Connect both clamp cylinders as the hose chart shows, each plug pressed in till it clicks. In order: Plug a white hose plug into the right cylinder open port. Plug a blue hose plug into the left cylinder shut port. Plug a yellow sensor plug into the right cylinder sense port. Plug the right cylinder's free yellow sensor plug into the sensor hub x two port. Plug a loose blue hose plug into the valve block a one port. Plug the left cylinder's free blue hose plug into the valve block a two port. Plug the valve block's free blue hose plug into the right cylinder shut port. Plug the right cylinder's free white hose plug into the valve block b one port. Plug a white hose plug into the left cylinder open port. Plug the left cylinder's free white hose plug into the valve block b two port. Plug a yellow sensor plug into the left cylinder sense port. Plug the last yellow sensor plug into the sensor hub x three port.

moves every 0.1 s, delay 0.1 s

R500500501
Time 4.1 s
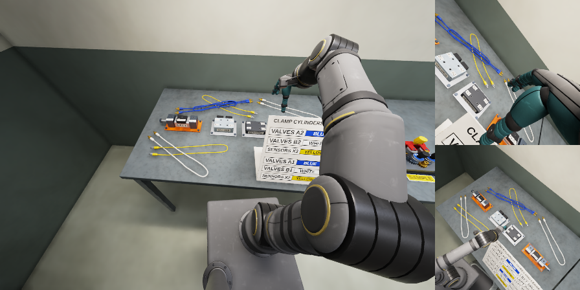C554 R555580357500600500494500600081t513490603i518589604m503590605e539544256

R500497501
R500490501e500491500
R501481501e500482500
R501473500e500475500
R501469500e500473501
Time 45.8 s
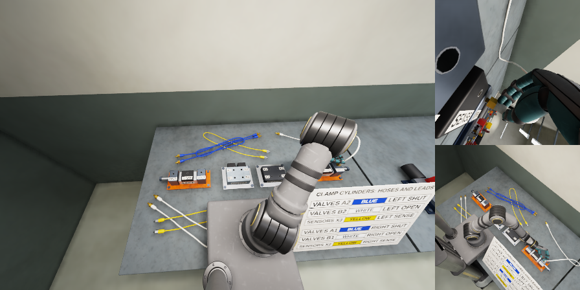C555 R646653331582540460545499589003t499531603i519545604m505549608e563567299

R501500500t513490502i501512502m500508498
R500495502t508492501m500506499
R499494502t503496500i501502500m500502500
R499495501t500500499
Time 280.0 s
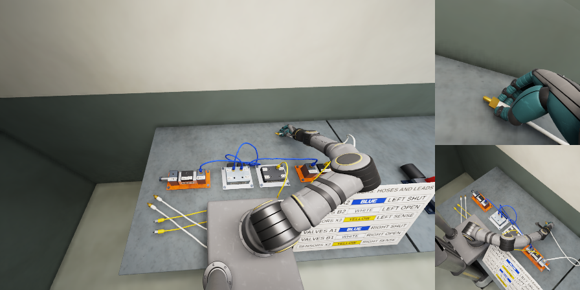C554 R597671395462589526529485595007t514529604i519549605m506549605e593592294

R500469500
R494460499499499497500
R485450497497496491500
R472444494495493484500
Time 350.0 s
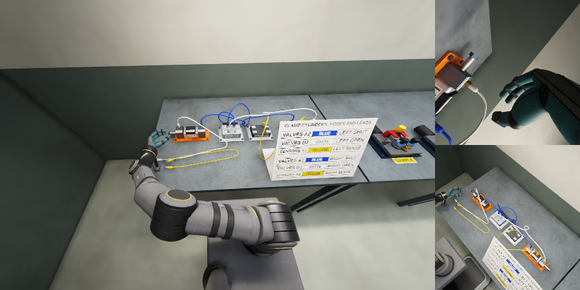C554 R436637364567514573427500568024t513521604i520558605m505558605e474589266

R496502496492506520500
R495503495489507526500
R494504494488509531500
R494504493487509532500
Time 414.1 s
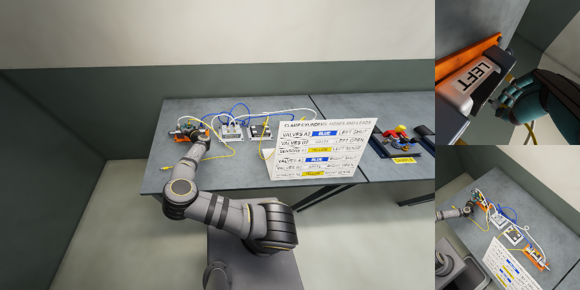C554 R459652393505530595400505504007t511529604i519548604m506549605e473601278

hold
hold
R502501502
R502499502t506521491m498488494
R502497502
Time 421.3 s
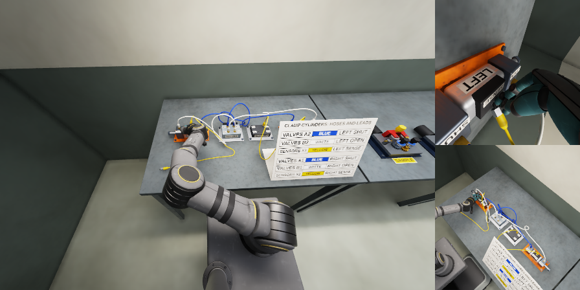C554 R459653392511550586402519501000t513543602i522542605m504536600e477589282

Rt498493501m499506503
R501499500t498490502i502504501m499508503
R501498499t497483503i502510503m500515504
R501497499t497477503i502516503m499520503
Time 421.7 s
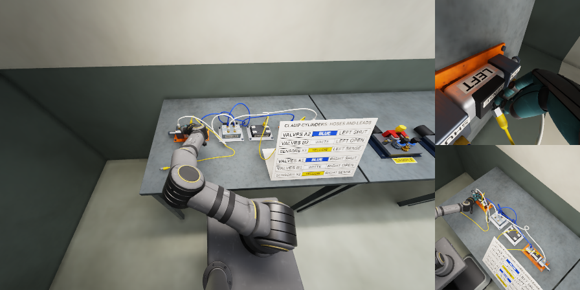C554 R459653392511550586402519501000t513543601i523542605m504538601e477589282

R500497498t498479502i502514502m499517502
R500498499499501501500t500488500i501516500m501510500
R500499500499503502500t501495500i499514499
R500499500498504503500t501499500i499514496m502501500
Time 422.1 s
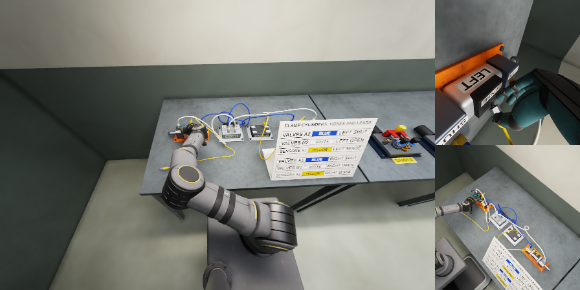C554 R459652391511550586402519502024t511519604i523554608m503558604e477588282

R500499501498504503500t501501500i498510495
R500499501498504504500i498504497
R501499501498504504500i499496501
R501499502498505505500i500493502m500499500
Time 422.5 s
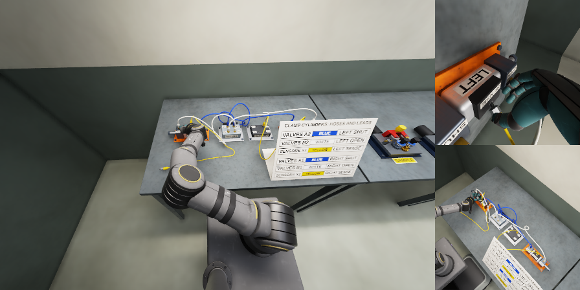C554 R459652391513552584401516506030t512520604i520565603m505559604e477587282

R501498503497507506500i500494502
R502497506495509508500i500496501m500499501
R502496510494511510500t501501500i499498500
R503495513494512510500
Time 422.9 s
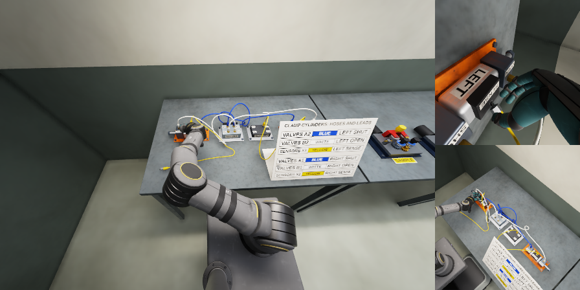C554 R459652392515556582401510512026t512520604i521559606m505558605e478586283

R503495515494511510500
R503495514495509507500
R503496513497506505500e505499510
R503497510e502502507
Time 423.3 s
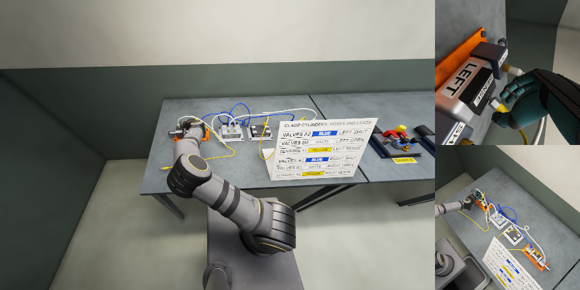C554 R460651397519563575403500525024t513521604i520557605m505558605e481584287

hold
hold
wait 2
Rt500503500i500497500m501496500
Rt500504500i500496500m501495500
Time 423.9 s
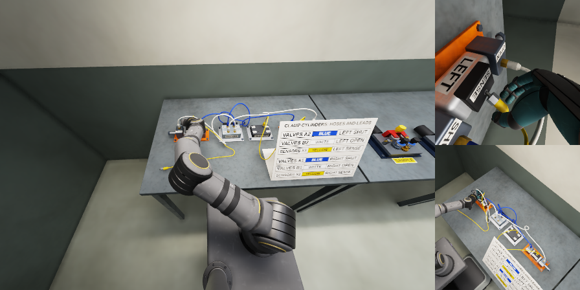C554 R460650399520564574404499527024t513521604i520557605m505558605e482584289

Ri500496500m500495500
Rt500504500i500495500m500494500
Rt500503500i500495500m500494500
Rt500503500i500495500m500494500
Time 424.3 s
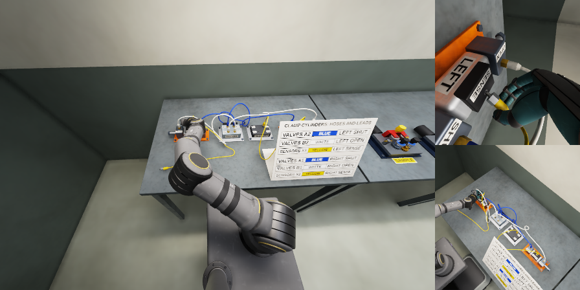C554 R460650399520564574404499526016t513524604i520554605m505553606e481584289

Ri500495500
Rt500501500i500497500m500498499
Rt501515495i499494497m499493496
Rt503527488i498488494m499487492
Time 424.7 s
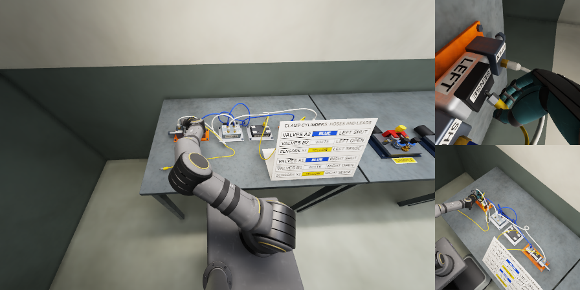C554 R460650399520564574404499526011t513525605i520549606m506548606e482584289

Rt504533483i497485492m499484491
Rt504531484
Ri496484493
Rt503518490i498489495m500491495
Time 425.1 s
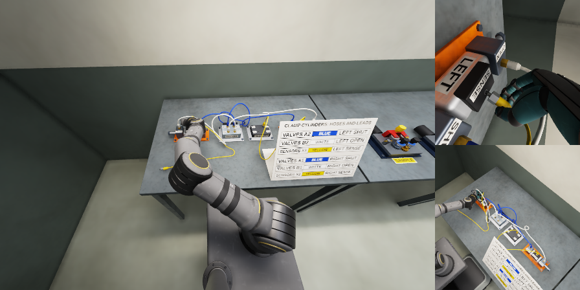C554 R460650399520564574404499526000t514539600i519544603m504540602e482584289

Ri499487494
Rt499490506i504502502m501507506
Rt499491507i499499502m501506507
Rt498492506i498499502m501504506
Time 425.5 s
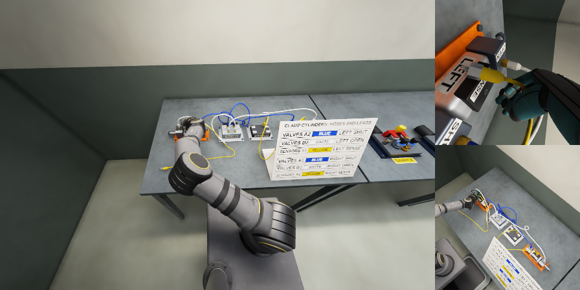C554 R460650399520564574404499526000t514544598i522542603m504535599e481584288

Rt498497503i498494499m501500502
Rt499500501i499493498m501500501
Rt499501501
Rt499506498i497493498m499497499
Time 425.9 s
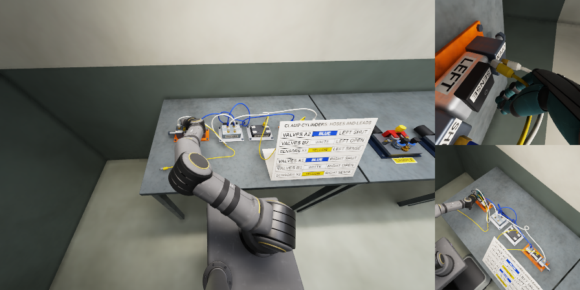C554 R460650399520564574404499526000t514539604i521544606m505537604e482584288

Rt501519490i495487495m498491495
Rt503530481i492480490m497486490
Rt503531481i492480490
Rt504527484
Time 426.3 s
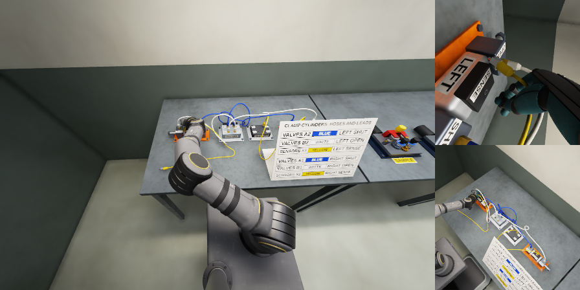C554 R460650399520564574404499526000t514543603i522542606m505534603e482584288

Ri493485492m498493495
R501499495499500501500
R501497485498501502500
R500495472494503505500
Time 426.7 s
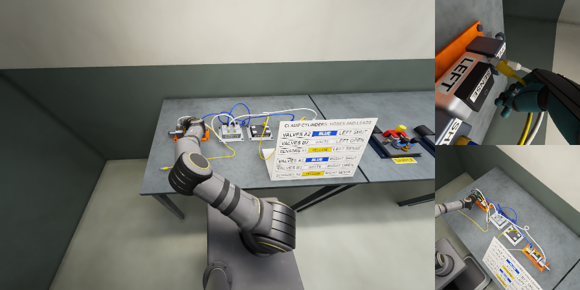C554 R460650399520564574404499526000t513548601i521540605m504531601e482584288

R499494461489506508500
R498497457484508512500
R497501461480509515500m499493495e521466493
R497505466478510517500
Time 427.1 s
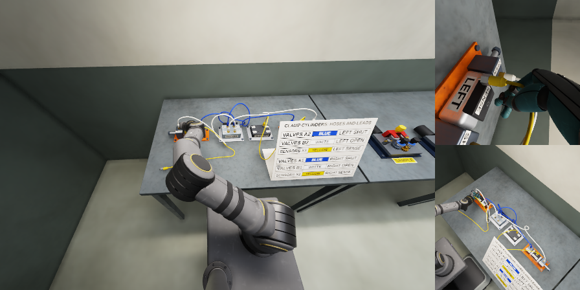C554 R460649389518570569405495530000t513548601i521540605m504530600e484576283

R496506470476511518500
R497507472476512518500t504521486i493485492
R497507474476512518500
R498508475476511518500i493485492
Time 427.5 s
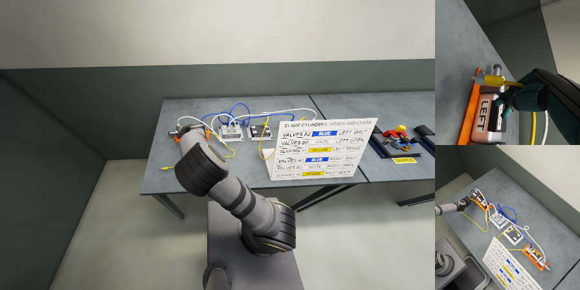C554 R458652376508589545412485546000t513551600i521539605m504528599e491567284

R499510477476511518500
R501512479476511518500e512496511
R502513482476511518500
R503515483477511519500
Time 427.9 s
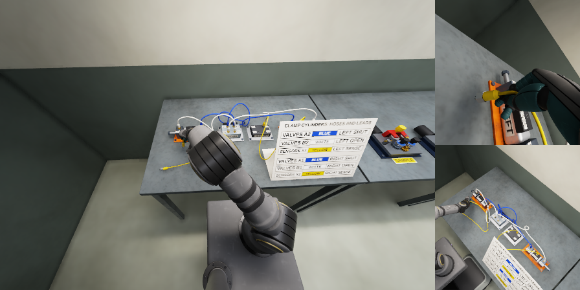C554 R457655368495597523421482559000t513551600i520539604m504528599e497563287

R503517484477511519500
R503520487479511517500
R503525492482509513500
R503523496488506509500
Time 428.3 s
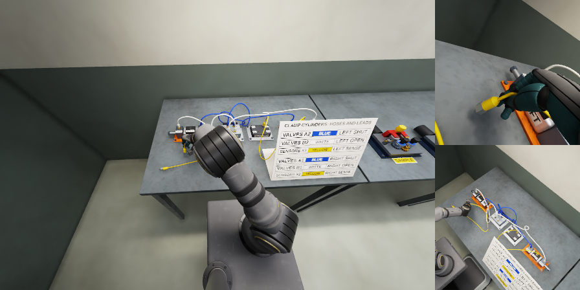C554 R456661361474596497434485574000t513551600i520539604m504528599e499564292

R502515499493503505500
hold
R501502500
hold
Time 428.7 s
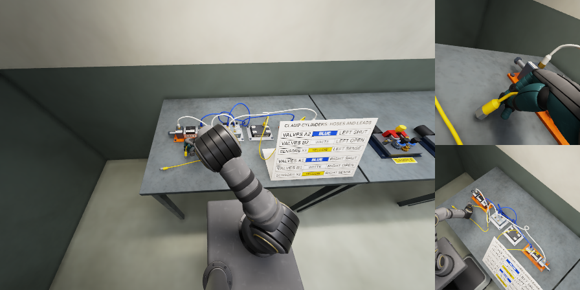C554 R457667360466593488440488579000t513551600i520539604m504528599e498568296

hold
hold
Rt504515490i495489494m500500499
Rt501496500i499500499m501513504
Rt500474504i500515501m502527507
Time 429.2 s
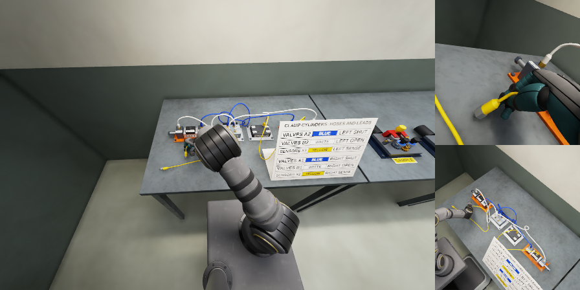C554 R457667360466593488440488579000t513551600i520539604m504528599e498568296

Rt500468505i500519501m502529506
Ri500515501m501524505
Rt499472507i501516502m501521507
Rt499483503i499508501m500512503
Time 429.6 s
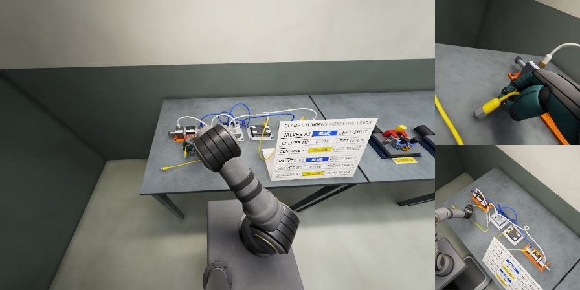C554 R457667360466593488440488579002t514535602i521552605m505548602e498568296

Rt499494501m500504501
Rt500498500
hold
hold
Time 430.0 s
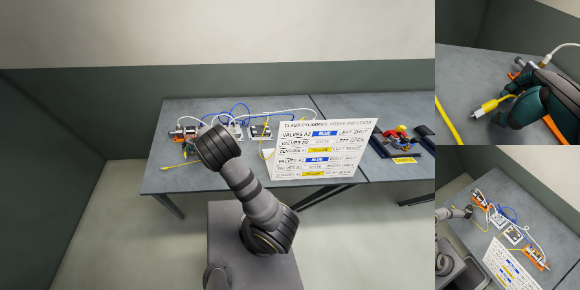C554 R457667360466593488440488579028t513519605i520560606m505560605e498568296

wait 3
R501499500
hold
R501498500
hold
R501496500
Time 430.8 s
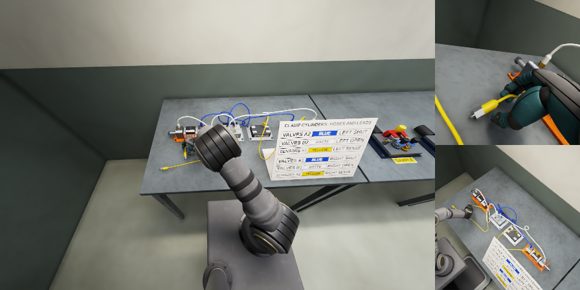C554 R457667360466593488440488579028t513519605i520560606m505560605e498568296

R501493500
R501488500
R501482500
R501478500
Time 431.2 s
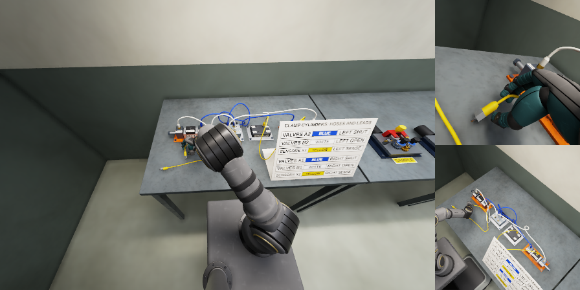C554 R457664360466593488440488579028t513519605i520560606m505560605e499567295

R500476500
R500481500
R501488501
hold
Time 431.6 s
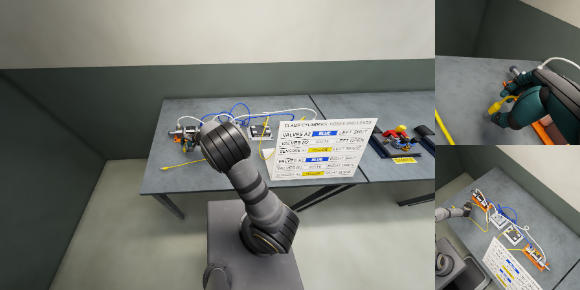C554 R456658360466593488440488579028t513519605i520560606m505560605e502563293

R501498501
hold
hold
hold
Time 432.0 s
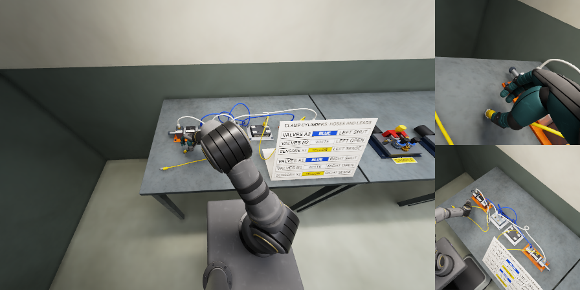C554 R457657360466593488440488579028t513519605i520560606m505560605e503562293

hold
hold
hold
hold
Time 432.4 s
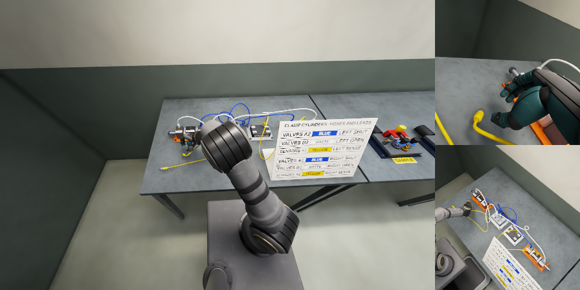C554 R457657360466593488440488579028t513519605i520560606m505560605e503562293

hold
hold
hold
hold
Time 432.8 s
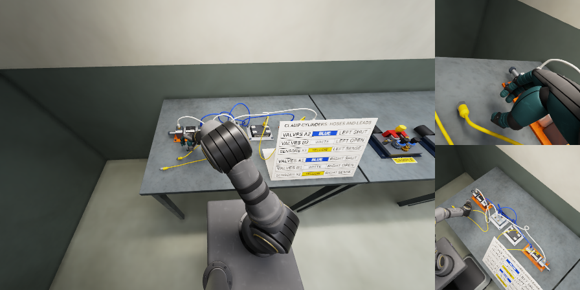C554 R457657360466593488440488579028t513519605i520560606m505560605e503562293

hold
hold
R498497498502504497500t500501500i500498500m500498500e496497491
R495496496503508493500
R489497491505514487500m500499500
